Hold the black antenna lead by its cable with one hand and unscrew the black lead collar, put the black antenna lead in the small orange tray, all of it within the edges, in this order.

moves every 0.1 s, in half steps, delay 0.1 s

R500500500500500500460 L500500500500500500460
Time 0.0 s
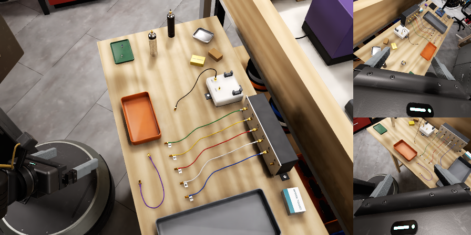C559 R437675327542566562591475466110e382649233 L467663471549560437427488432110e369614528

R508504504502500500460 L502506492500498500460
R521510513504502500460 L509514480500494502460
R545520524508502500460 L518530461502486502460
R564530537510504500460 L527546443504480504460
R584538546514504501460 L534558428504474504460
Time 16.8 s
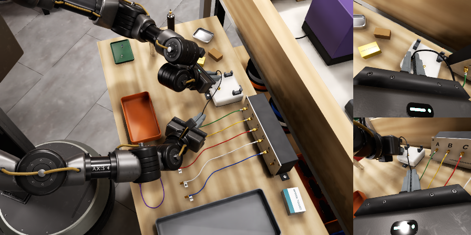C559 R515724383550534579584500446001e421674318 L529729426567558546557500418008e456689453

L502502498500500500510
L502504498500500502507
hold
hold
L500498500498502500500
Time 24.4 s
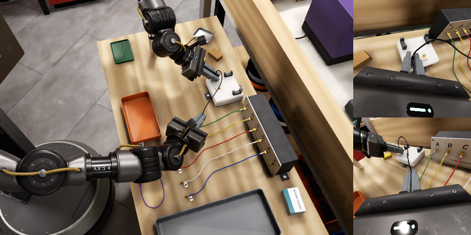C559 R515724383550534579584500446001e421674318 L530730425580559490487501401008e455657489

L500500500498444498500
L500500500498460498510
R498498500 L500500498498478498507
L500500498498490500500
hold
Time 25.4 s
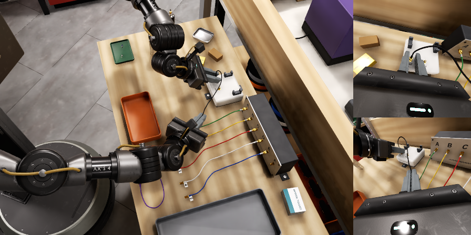C559 R515724383550534579584500446001e421674319 L530730425579559517521501402015e459667477

L496498496498590500500
L498494494498600498500
L496494492498608498500
L496496494498610498500
L494498496498610500500
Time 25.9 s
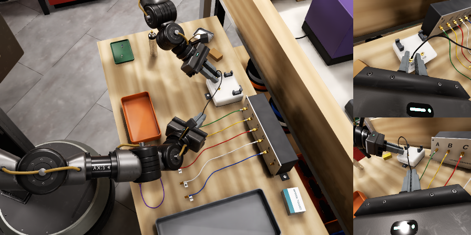C559 R515724383550534579584500446001e421674319 L530730423571559461452500412015e451654495

L494498496498604500500
L492498498500596500500
L494498498500576500500
L494498498500554500485
L496498498500528502500
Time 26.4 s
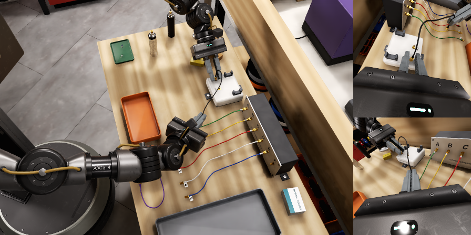C559 R515724383550534579584500446001e421674319 L529730423523559422404501473015e457652488

L498498500500512500500
hold
hold
L502498500500482500500
L504500500500458500500
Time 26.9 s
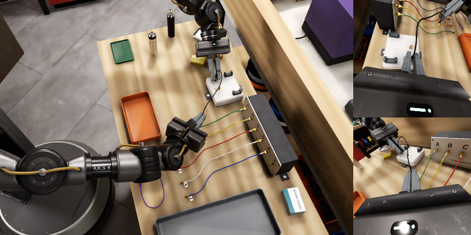C559 R515724383550534579584500446001e421674319 L528730423512559420401500485008e460653483

L506500500500432500500
L506498502500418500500
R502502498 L506498504500412502500e464498548
L506498504500408502500
L504498504498408502500
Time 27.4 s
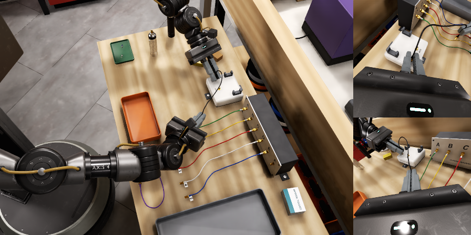C559 R515723383550534579584500446001e421674319 L529730423550559436421501439008e451653496

L504498504498408502500
L504500504496410502500
R500500500 L502500504498408500500
L502500502498414500500
L502500500498424498500
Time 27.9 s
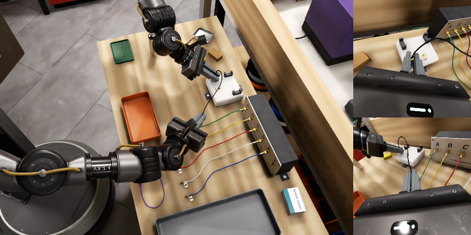C559 R515724383550534579584500446001e421674319 L530730425579560487483501401008e454657490

L500498500498440498500
L500498500498456496510
R498498500 L500498498498474498507
R498498500
L500498500
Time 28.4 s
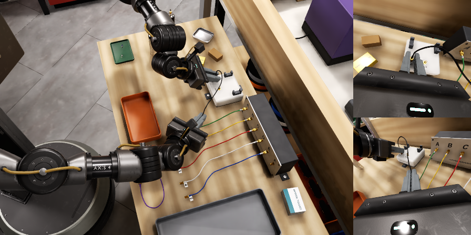C559 R515724383550534579584500447001e421674319 L530730425577559524529501404018e459672473

hold
hold
hold
L498500498500504500500
L500500498500522500500
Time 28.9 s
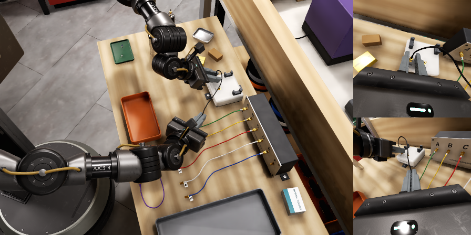C559 R515724383550534579584500446001e421674319 L530730425577559524530500405015e459672473

L500500496500542500500e493430570
Re498502494 L500500498500564500500
L496502496498580502500
L496498496498592500500
R500500498 L496496494498602500500
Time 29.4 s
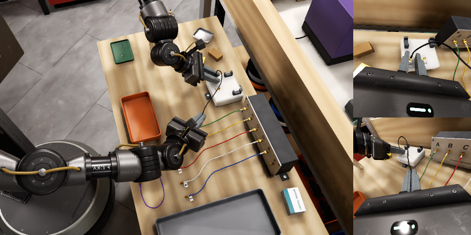C559 R515724384550534579585500447001e421674318 L530730424580560497495501400015e457659486

L496496494498610498500
L496496496498612498500
L492498496498608500500
L494498496498602500500
L492498496500594500500
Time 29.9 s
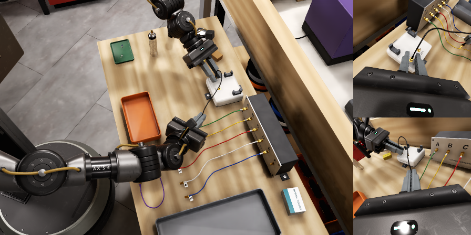C559 R515724383550534579584500446001e421674318 L529730423552559438423500436015e451653496

L494498498500574500500
L496496500500548502485
L498498500500524502500
L498498500500510500500
hold
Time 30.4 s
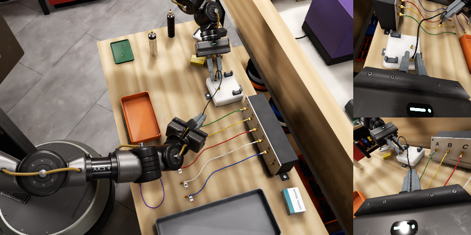C559 R515724383550534579584500446001e421674318 L528730423513559420401500484012e460653484

hold
hold
L502500500500496500500
L502500500500476500500
L504502500500452500500
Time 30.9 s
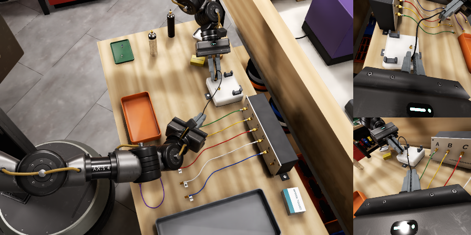C559 R515724383550534579584500446001e421674318 L528730423513559420401500484008e460653484

L506502502500430500500e453494570
L506500504500416502500
R502502498 L506500504500410502500
L506500504500408502500
L504500504498410502500
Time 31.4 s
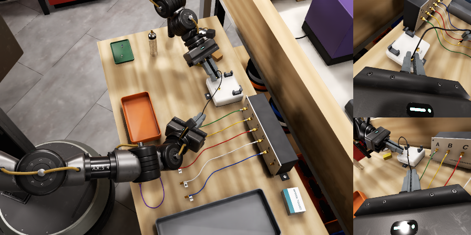C559 R515723383551534579584500446001e421674318 L529730423557559442428501430008e451653496

L504500504498408502500e519518471
L502502504498410502500
L502502502498410500500
R500498498 L502502502498418500500
L500502500498428498500
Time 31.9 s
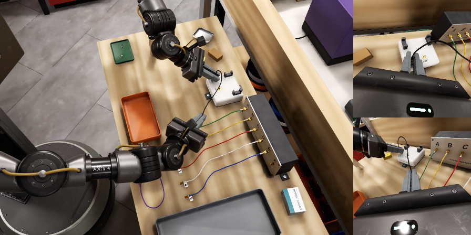C559 R515724383550534579584500446001e421674318 L530730425580559496494501400008e455657489

R500500500 L500500500498444498500
L500500500498460498510
L500500498496478500507
L500500498498490500500
hold
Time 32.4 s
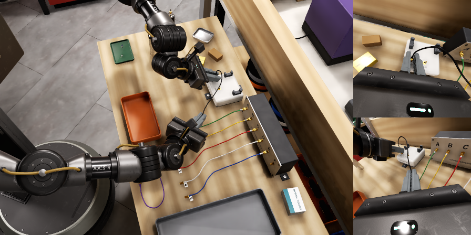C559 R515724383550534579585500447001e421674318 L530730425577559524530500404015e459672473

hold
L500500498498518500500e498464536
L500500496498540500500
R498498502 L498500498500560500500e483414591
L496500498500576500500
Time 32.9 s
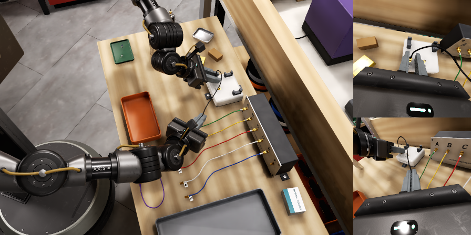C559 R515724383550534579584500446001e421674318 L530730425580559513516500401015e459667477

L496498496498590500500
R500500498 L498496494498602498500
L498496494498610498500
L496496494498610498500
L494496496498610500500
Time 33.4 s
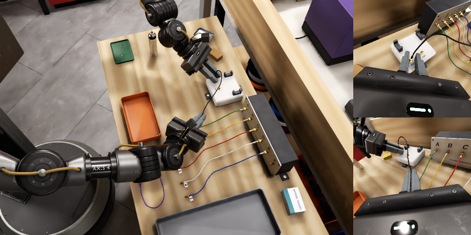C559 R515724383550534579584500446001e421674318 L530730423567559455444500417015e451654495

L490498496498604500500
L492498498500596500500
L492500498500576500500
L496496498500554500485
L498498500500530502500
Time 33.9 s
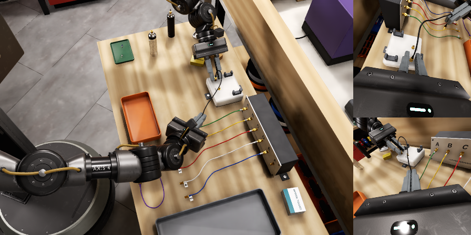C559 R515724383550534579584500446001e421674318 L528730423520559422403501476015e457653489

hold
L498500500
hold
hold
R500500500 L502500500500476500500
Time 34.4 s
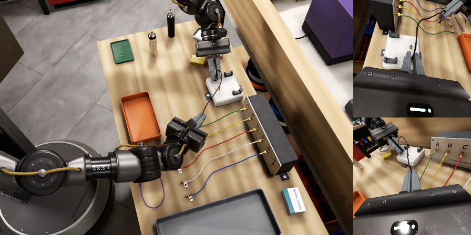C559 R515724383550534579584500446001e421674318 L528730423512559420401500485008e460653483

L504502500500452500500
L506502502500428500500e452494572
L506500504500416500500
R502502498 L506500504500410502500
L506500504500408502500
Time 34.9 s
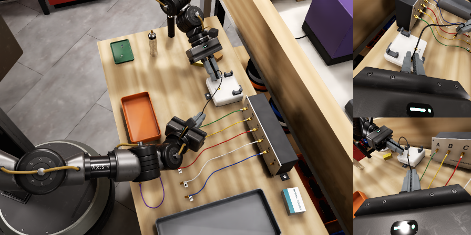C559 R514723383550534579584500446001e421674318 L529730423548558434419501442008e452652494

R502502500 L504500504498410502500
L504500504498408502500
L502502504498408502500e535524448
L502502504498410502500
L500502502498418500500
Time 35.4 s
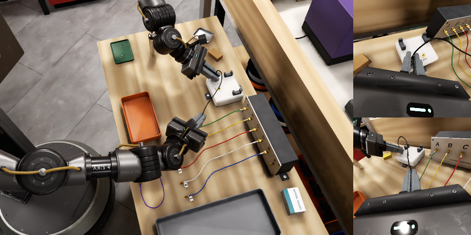C559 R515724383550534579584500446001e421674318 L530729424579559485480501402008e453656493

R500500498 L500502500498428498500
L500500500498444498500
L500500500498460498510
R498498500 L498502498498478498507
R498498500
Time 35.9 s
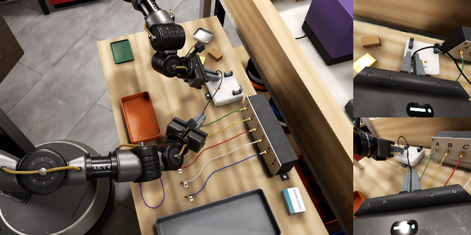C559 R515724383550534579585500447001e421674319 L530729426577559523528501404008e459670474

L498502498498498500500
L500498500498502500500
L500498498498518500500e496468536
L502498496500540500500
L500500498500560500500e484416589
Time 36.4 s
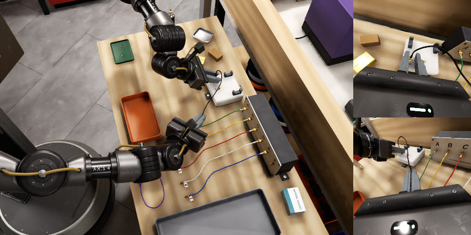C559 R515724383550534579584500446001e421674318 L530730425578559520525500403015e459671474

L498500498500578502500
L496498496498590500500
L498494494498602498500
L496496492498608498500
L496496494498612498500
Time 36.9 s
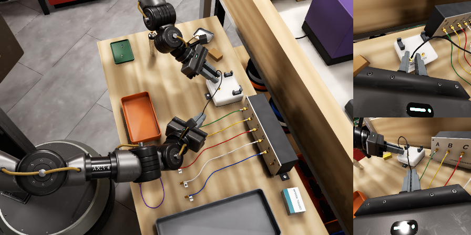C559 R515724383550534579584500446001e421674318 L530730424574559468460500408015e453655493

L494498496498610500500
L492498498498604500500
L492498498500596500500
L492498498500576500500
L496496498500554500485
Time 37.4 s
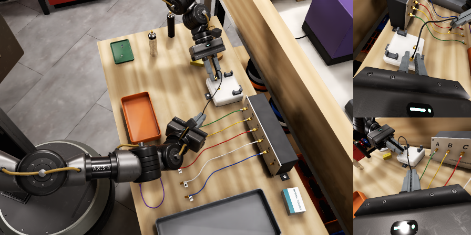C559 R515724383550534579584500446001e421674318 L528730423527559424405501468015e454652492

L498498498500528502500
L498498498500512502500
L498500500
L502500500500498500500
L502500500500480500500
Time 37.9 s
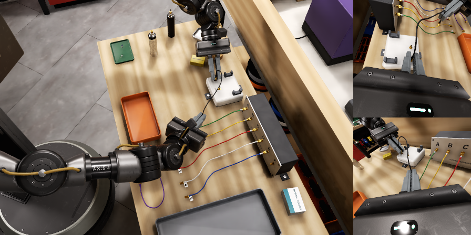C559 R515724383550534579584500446001e421674318 L528730423512559420401500485008e460653483

L504500500500458500500
L506502502500434500500e453490570
L506500502500420500500
L506500504500410500500
L506500504500408502500
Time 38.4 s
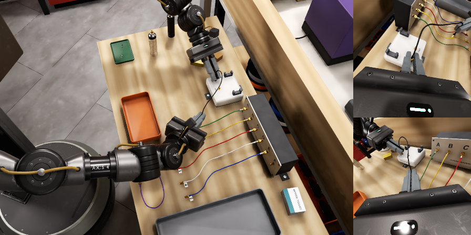C559 R514723384550534579584500446001e421674318 L529730423545558433417501445008e453652494

L504500504498408502500
L504500504498408502500
L504502504498408502500
L502502504498410502500
R500500498 L502502502498418500500
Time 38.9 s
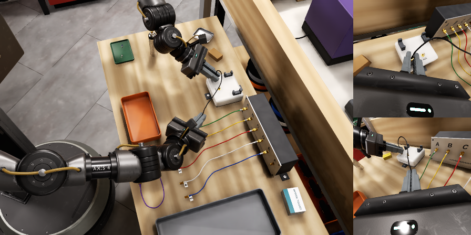C559 R515724383550534579584500446001e421674318 L530729424579559482477501403008e452656493

R500500498 L500502500498426498500
L500500500498440498500e524568415
L500500500498456498510
L500500498498474500507
hold
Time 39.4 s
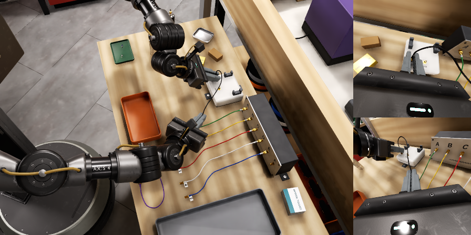C559 R515724383550534579584500446001e421674318 L530729425578559523527501404008e459669475

R500500502 L500500500
hold
L498498500
hold
hold
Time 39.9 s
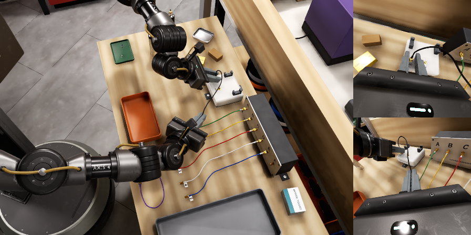C559 R515724383550534579584500446001e421674318 L530730425577559524530500405015e459672473

hold
L500500500
L500500500500504500500
L502500498500524500500e498458542
L500500496500544500500
L500500498500566500500
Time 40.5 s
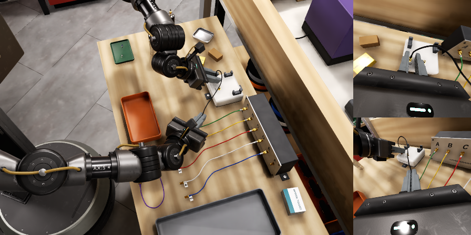C559 R515724383550534579584500446001e421674318 L530730425579559518522501402015e459670475

R498498500 L496500496498580500500
L498498496498594500500
L496496494498604498500
L496494494498610498500
L494496494498610498500
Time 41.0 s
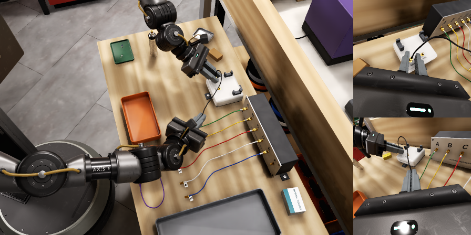C559 R515724383550534579584500446001e421674317 L530730424572559464455500411015e452655494

L492496494498608500500
L492500496498602500500
L492500498500592502500
L496498500500570500500
L496496500500546500485
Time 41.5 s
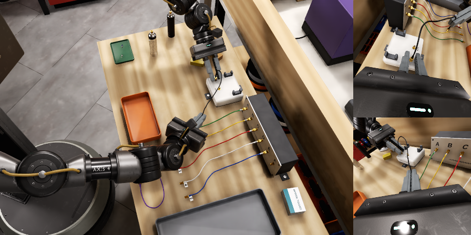C559 R515724383550534579584500446001e421674317 L528730423524559423404500471015e455652491

L496498500500524500500
hold
hold
L502500500500494500500
L504500500500474500500
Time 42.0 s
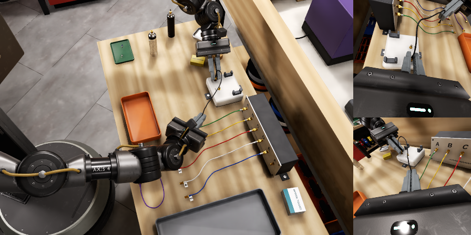C559 R515724383550534579584500446001e421674318 L528730423512559420401500485008e460653484

L504500500500450500500
L506500500500428500500
R502502500 L506500502500416502500e453496562
R502502500 L506500504500410502500
L506500504498408502500
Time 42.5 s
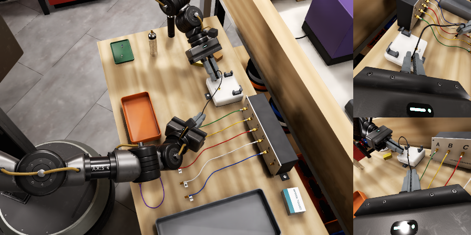C559 R514723383550534579584500446001e421674318 L529730423548559435419501441008e452653495

L504500504498408502500
L504500504498408502500e522520467
R500500500 L504500502498410502500
L502502502498412500500
R500498498 L502500502498420498500
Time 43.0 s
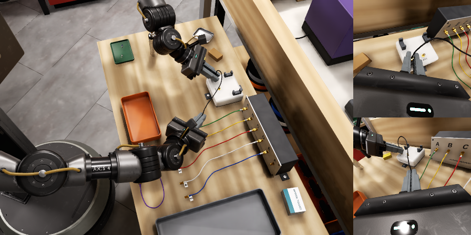C559 R515724383550534579584500446001e421674318 L530730424579560485481501402008e453656492

L502500500498428498500
L500500500498444498500
L500500500498460498510
R498500500 L500500498498480498507
L500500498498492500500
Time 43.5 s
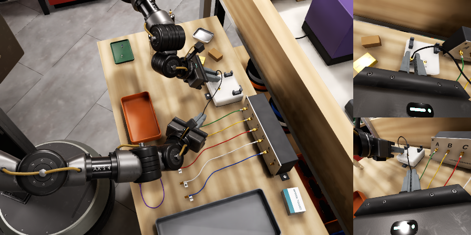C559 R515724383550534579585500447001e421674318 L530730425577559524529501404018e459670474

hold
L500500500500502500500
L500500496500520500500e500462536
L500500496500542500500e493430570
L498500498500562500500
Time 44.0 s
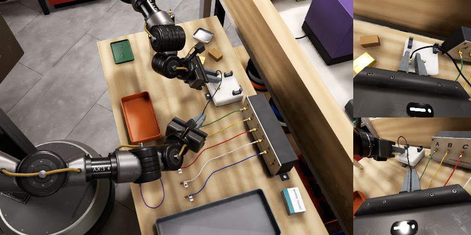C559 R515724383550534579584500446001e421674318 L530730425578559520524501403015e459670474

L498500498498580500500
L496498496498590500500
L498496494498602500500
L496496492498608498500
L494496494498612498500
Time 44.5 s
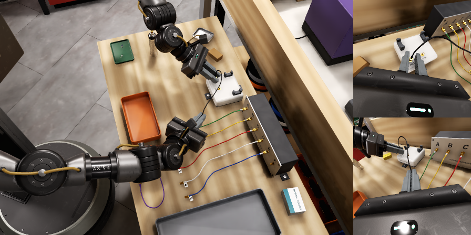C559 R515724383550534579584500446001e421674318 L530730424573560467459500409015e453655493

L492498496498610500500
L492498496500604500500
L492500498500596500500
L494498498500574500500
L496498500500550502485
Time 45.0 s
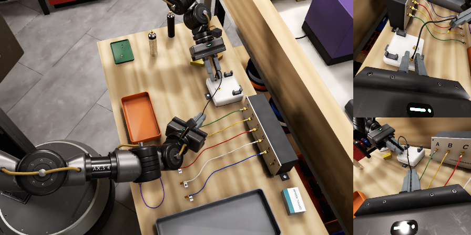C559 R515724383550534579584500446001e421674318 L528730423526559423405501469015e455652491

L496498500500528502500
L498498500
hold
hold
hold
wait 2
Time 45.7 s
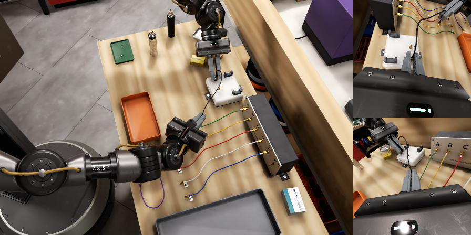C559 R515724383550534579584500446001e421674318 L528730423511559420401500486008e460653483

L502500500500474498500
L504500500500450498500
L506500500500424500500
L506500502500414502500
R504502498 L506500504500406502500e466502542
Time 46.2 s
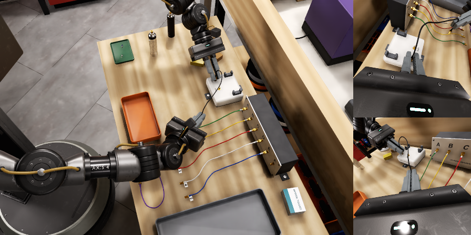C559 R514723384550534579585500447001e421674318 L529730423538559429411501454008e454653492

L506498504498404502500
L504500504498406502500
L504500504496406502500
L502500502498412500500
R498500498 L502500502498422500500e541524434
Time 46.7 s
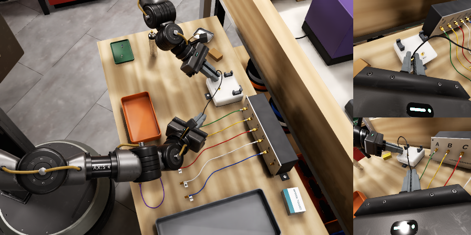C559 R515724383550534579584500446001e421673319 L530730424577559475469501405008e451655495

L500500500498440500500
L500498500496458498510
R500498500 L500498498498478498507
hold
R500498502 L500498498
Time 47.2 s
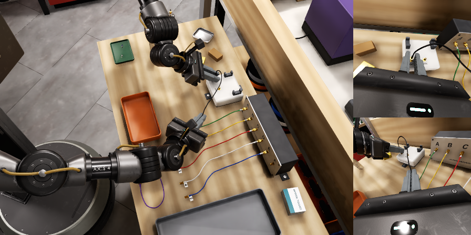C559 R515724383550534579585500447001e421674318 L530729425581559506507501400016e458661483

L500500500498506500500
L500502498498532502500
L500502496500562502500
L498498496500588500500
L496496494498602498500
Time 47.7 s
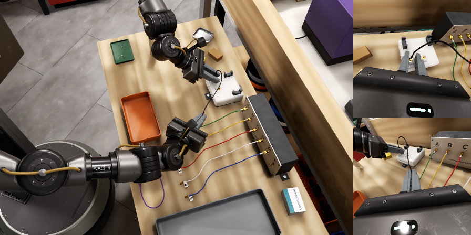C559 R515724383550534579584500446001e421674318 L530730424579560486483500402015e456657488

L496496494498610498500
R500500498 L494498494498614498500
L492498494498610500500
L492498498498604500500
L492498498500586502500
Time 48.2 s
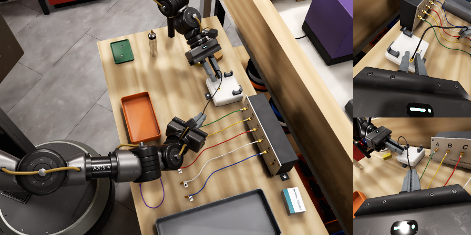C559 R515724383550534579584500446001e421674318 L529730423541559431414500449015e451652495

L494496500500564500485
L496498498500538500500
hold
hold
hold
